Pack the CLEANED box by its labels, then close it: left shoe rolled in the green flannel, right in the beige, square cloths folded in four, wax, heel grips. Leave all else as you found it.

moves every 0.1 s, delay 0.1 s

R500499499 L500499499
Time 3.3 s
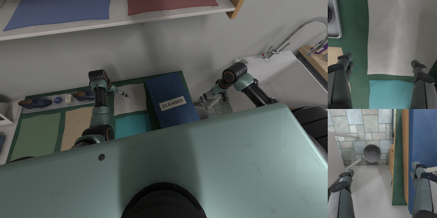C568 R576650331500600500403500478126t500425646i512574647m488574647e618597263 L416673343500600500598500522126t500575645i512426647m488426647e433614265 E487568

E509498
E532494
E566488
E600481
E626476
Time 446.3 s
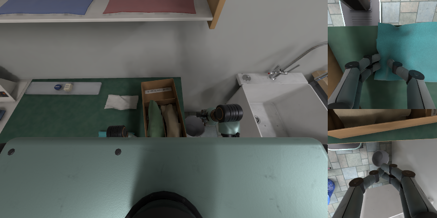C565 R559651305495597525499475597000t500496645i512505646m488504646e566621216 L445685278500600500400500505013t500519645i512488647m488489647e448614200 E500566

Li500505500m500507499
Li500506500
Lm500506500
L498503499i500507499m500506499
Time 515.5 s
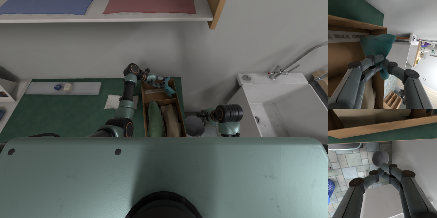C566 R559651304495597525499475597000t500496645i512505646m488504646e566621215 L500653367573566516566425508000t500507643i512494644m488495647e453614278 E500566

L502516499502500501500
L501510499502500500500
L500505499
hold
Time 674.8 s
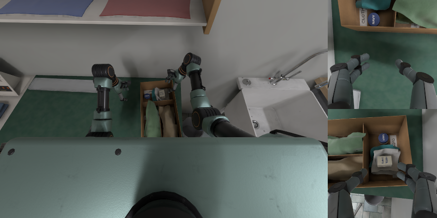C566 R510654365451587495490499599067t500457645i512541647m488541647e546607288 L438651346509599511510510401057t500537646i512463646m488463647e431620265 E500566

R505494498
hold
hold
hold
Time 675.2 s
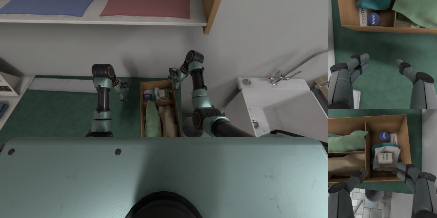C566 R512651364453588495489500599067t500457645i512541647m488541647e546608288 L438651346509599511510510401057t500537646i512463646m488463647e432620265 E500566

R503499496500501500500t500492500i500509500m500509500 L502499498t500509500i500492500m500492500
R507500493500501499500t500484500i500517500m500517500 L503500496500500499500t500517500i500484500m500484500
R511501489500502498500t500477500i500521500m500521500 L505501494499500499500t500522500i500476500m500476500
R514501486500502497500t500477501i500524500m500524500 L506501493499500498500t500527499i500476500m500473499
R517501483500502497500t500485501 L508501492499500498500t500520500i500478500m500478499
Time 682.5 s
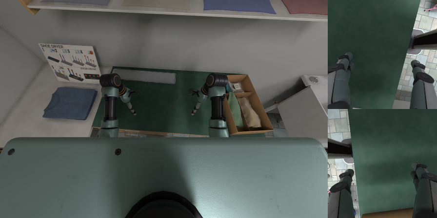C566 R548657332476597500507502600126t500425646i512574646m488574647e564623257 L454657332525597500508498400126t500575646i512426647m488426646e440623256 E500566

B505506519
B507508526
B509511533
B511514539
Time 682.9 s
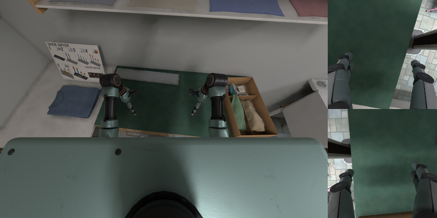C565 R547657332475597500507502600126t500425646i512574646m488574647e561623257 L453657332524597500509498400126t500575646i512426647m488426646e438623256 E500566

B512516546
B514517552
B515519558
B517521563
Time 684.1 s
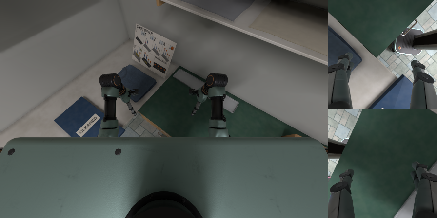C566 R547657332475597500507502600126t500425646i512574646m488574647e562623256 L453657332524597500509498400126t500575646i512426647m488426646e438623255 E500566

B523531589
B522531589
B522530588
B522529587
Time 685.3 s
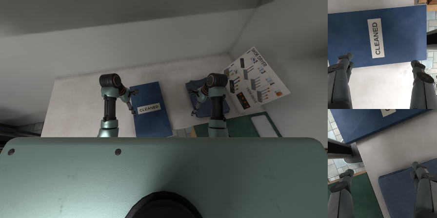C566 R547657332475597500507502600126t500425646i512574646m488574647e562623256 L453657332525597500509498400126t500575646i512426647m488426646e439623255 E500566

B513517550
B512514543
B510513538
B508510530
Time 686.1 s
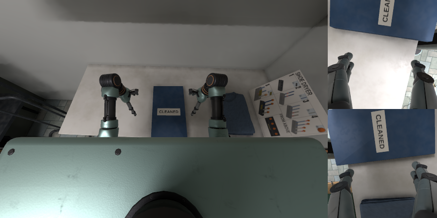C566 R548657332476597500507502600126t500425646i512574646m488574647e563623256 L454657332525597500509498400126t500575646i512426647m488426646e439623255 E500566

hold
hold
hold
hold
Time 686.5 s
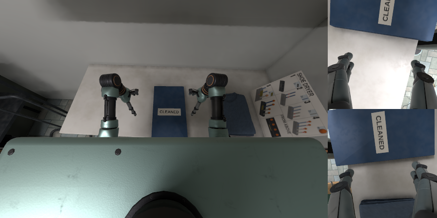C566 R547657332475597500507502600126t500425646i512574646m488574647e562623257 L453657332524597500509498400126t500575646i512426647m488426646e439623256 E500566

hold
hold
hold
B500499500
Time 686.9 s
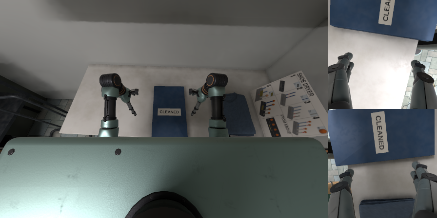C566 R547657332475597500507502600126t500425646i512574646m488574647e563623256 L454657332525597500509498400126t500575646i512426647m488426646e439623256 E500566

B500491499
B500479497
B499471495
B499476496
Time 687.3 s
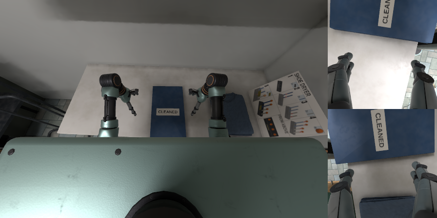C566 R549656332476597500507502600126t500425646i512574646m488574647e564623256 L455657332525597500508498400126t500575646i512426647m488426646e440623256 E500566

hold
hold
hold
hold
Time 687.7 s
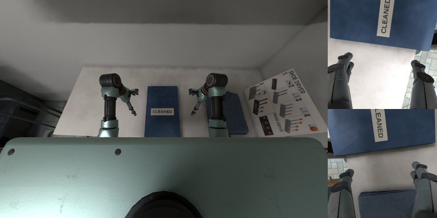C566 R546657332475597500507502600126t500425646i512574646m488574647e560623256 L452657332524597500509498400126t500575646i512426647m488426646e436623256 E500566

hold
hold
hold
hold
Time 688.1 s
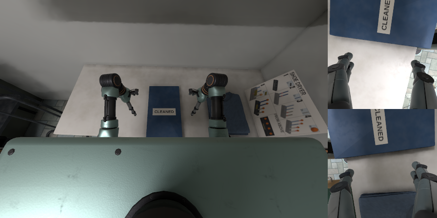C566 R548657332476597500507502600126t500425646i512574646m488574647e563623256 L454657332525597500508498400126t500575646i512426647m488426646e439623256 E500566

hold
hold
R497502499 L499503499
R499507499 L501507499
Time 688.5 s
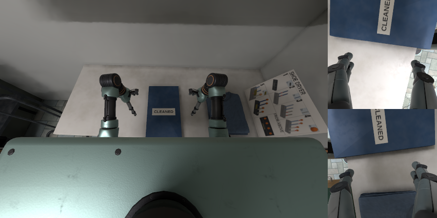C566 R548657332475597500507502600126t500425646i512574646m488574647e563623256 L454657332525597500509498400126t500575646i512426647m488426646e439623256 E500566

R499514499500500501500 L503513499500500499500
R498518499 L504517499
R495522499500500501500 L503522499500500499500
R494524500500500501500 L503524500500500499500
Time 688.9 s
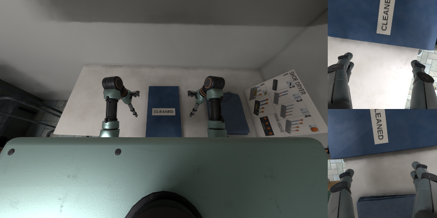C566 R546663332475597499507503600126t500425646i512574646m488574647e561624255 L454663332525597500508498400126t500575646i512426647m488426646e439624254 E500566

R494526500 L503527500500500498500
R494526500501500502500 L504526500
R494526499 L504527499501500499500
R495526499 L504526499501500499500
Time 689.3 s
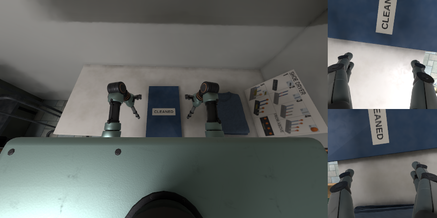C566 R544674333472596499507503600126t500425646i512574646m488574647e560624254 L456674332528596500508497400126t500575646i512426647m488426646e440624253 E500566

R495523499500501501500 L503523499501500498500
R496520500 L502520500
R497514500501500501500 L501514500500500499500
R498510500 L502510500
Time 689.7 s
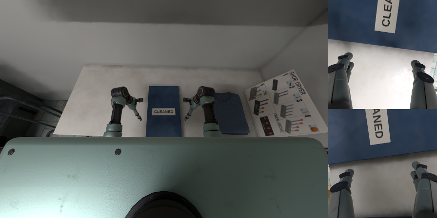C566 R542684333471596499508503600126t500425646i512574646m488574647e559624254 L457684333529596500508498400126t500575646i512426647m488426646e440624253 E500566

hold
R500501499 L501501498
hold
hold
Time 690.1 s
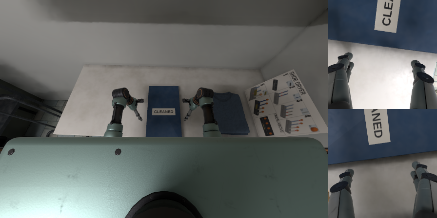C566 R541686333471596500507502600126t500425646i512574646m488574647e559624253 L458686333530595500508497400126t500575646i512426647m488426646e441624253 E500566

R499502499 L501502499
R498506499 L503507500
R496511500 L504511500
R495514500 L505514500
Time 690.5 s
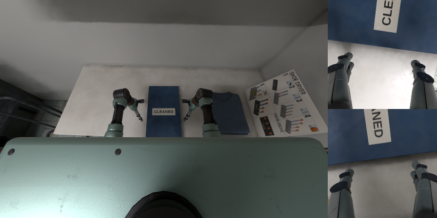C566 R541688333471596500507502600126t500425646i512574646m488574647e559624254 L458688333530595500508497400126t500575646i512426647m488426646e441624253 E500566

R495515499 L505515499
R495514499 L505514500
R496512500 L505511500
R496509500 L504509499
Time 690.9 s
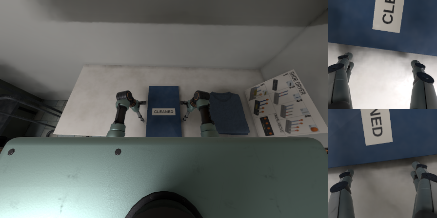C566 R539694333471596500507502600126t500425646i512574646m488574647e557624254 L460694333530595500508497400126t500575646i512426647m488426646e443624254 E500566

R497505500 L504506499
R496503498 L504504499
R495502498 L505501499
R495501499 L505500499
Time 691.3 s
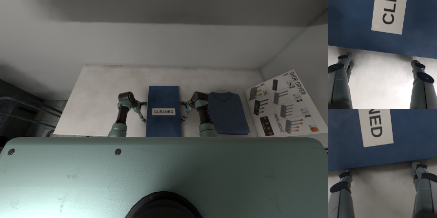C566 R537697333471596500507502600126t500425646i512574646m488574647e556623255 L462697333530595500508497400126t500575646i512426647m488426646e444623255 E500566

R496499500 L504500499
R497499500 L503499499
R498499499 L502499499
hold
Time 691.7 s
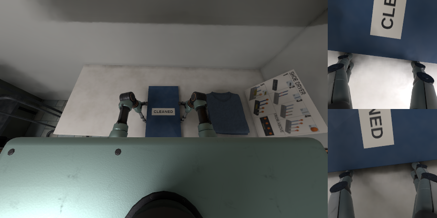C566 R536697333471596500507502600126t500425645i512574646m488574647e555623255 L463697333530596500508498400126t500575646i512426647m488426646e445623255 E500566

hold
R498499499
L502499499
R497499499
L503499499
R496499499 L504499499t500499499
hold
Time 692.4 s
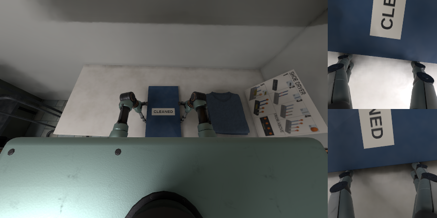C566 R536697333471596500507502600126t500425645i512574646m488574647e555623255 L464697333529596500507498400126t500575646i512426647m488426646e445623255 E500566

hold
R496498498i500500501 L504498500
R496496498 L504496500t500499501
R496493499 L504493499i500501500
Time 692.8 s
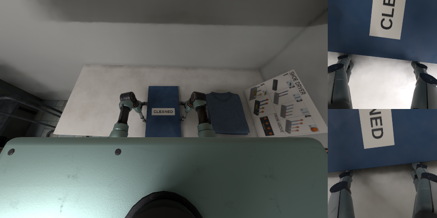C566 R536697333472596500507502600126t500425646i512574647m488574647e554623255 L464697333529596500507498400126t500575644i512425647m488426646e446623255 E500566

R496491499 L504491499
R496491498 L504490499t500499501
R497491498 L504490499
R497492499 L504491499
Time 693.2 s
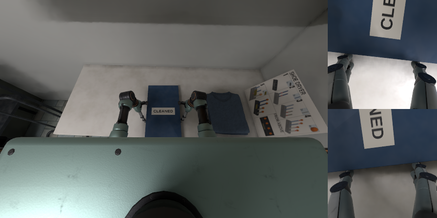C566 R536694333472596500507502600126t500425646i512574647m488574647e554623255 L464694333529596500507498400126t500576645i512426646m488426646e446623255 E500566

R496494499i500499500 L504494499
R496496499
Ri500499499 L504498500
L504498500
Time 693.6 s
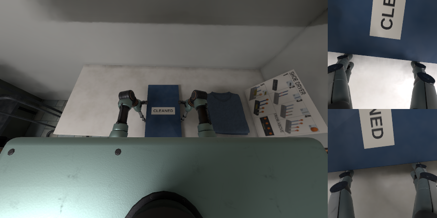C566 R536692333472596500506502600126t500425646i512574647m488574647e554623254 L464692333529596500507497400126t500575645i512426646m488426646e446624254 E500566

hold
Li500501501 B499500500
B490500500
Lt500498501 B476500500
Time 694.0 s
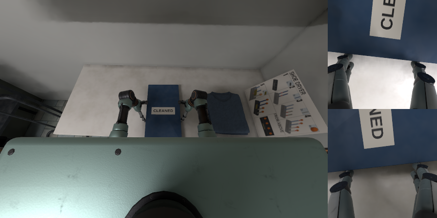C566 R536692333472596500507502600126t500425646i512574646m488574647e554623254 L464692333529596500507497400126t500575645i512426646m488426646e446623254 E500566

Ri500500501 B464500499
B462500499
Ri500499501 Li500502500 B473500500
Lt500499500
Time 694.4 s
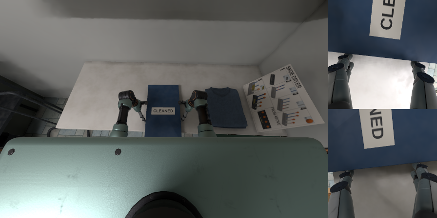C565 R536691333472596500507502600126t500425646i512575646m488574647e554624257 L464692333529596500507498400126t500575646i512426647m488426646e446624256 E500566

hold
hold
Rt500500499
hold
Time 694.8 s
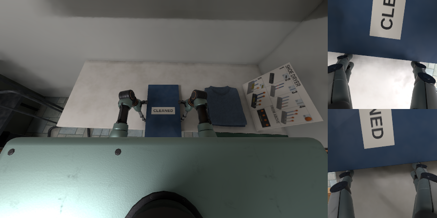C566 R536692332472596499507503600126t500425646i512574647m488574647e554623253 L464693332529596499507497400126t500575645i512426646m488426646e446623253 E500566

hold
hold
Li500502501
Rt500500501
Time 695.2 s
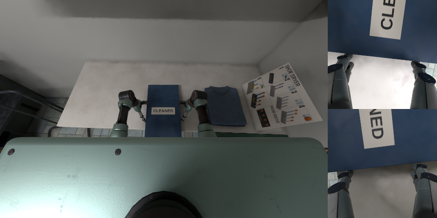C565 R536692333472596500507502600126t500425645i512574646m488574647e554624255 L464692333529596500507498400126t500575645i512426646m488426646e446624255 E500566

Ri500498501 Lt500498501
hold
hold
hold
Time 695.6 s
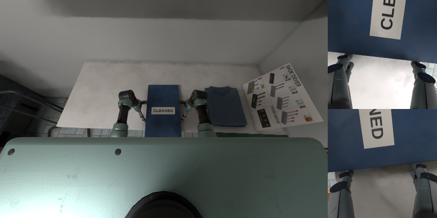C566 R536692333472596500507502600126t500425645i512574647m488574647e554623254 L464692333529596499507497400126t500575645i512426646m488426646e446623254 E500566

hold
hold
Lt500498501
Ri500499500 Li500501501
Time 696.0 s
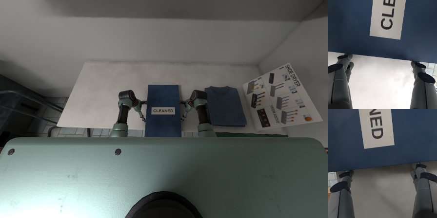C566 R536692333472596500507502600126t500425646i512574647m488574647e554623254 L464692333529596500507497400126t500575645i512426646m488426646e446624254 E500566

hold
hold
R496496499 L504495499i500502501
R497492499 L504491500
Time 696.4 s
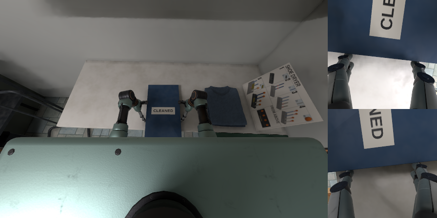C566 R536692333472596500507502600126t500425646i512574647m488574647e554623254 L464692333529596500507497400126t500575646i512426647m488426646e446624254 E500566

R497487499 L504487500
R497484499 L504484499
R496480499 L504480499
R496478498 L504477499
